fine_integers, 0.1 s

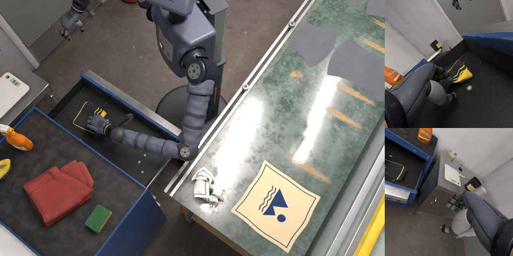R 441 -359 241, 8 1 -100, 99 9 8, 46, tips 15 16 124, 21 77 125, 4 78 125, -12 78 122, -28 80 109. L 541 44 75, 18 -38 -91, -38 82 -42, 32, tips 15 -23 124, 21 -71 125, 4 -71 125, -12 -71 121, -27 -73 109. Base. Camera 454 845 1581, -18 -34 -92, -87 50 -2
44066,-35858,24084,20842,22736,976,4636,1493,1627,12431,2100,7748,12512,399,7779,12507,-1242,7817,12175,-2785,8002,10944,54146,4374,7462,-6336,29054,-6421,3224,1498,-2342,12446,2074,-7061,12497,423,-7072,12519,-1244,-7139,12145,-2721,-7331,10949,0,0,0

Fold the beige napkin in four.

44062,-35873,24070,20843,22736,973,4661,1503,1603,12431,2097,7718,12513,403,7756,12504,-1239,7810,12178,-2778,7980,10941,53361,5639,9099,-6483,29337,-5703,4131,1498,-1847,12446,2073,-7497,12548,423,-7507,12524,-1244,-7572,12145,-2721,-7763,10948,-1,0,-1
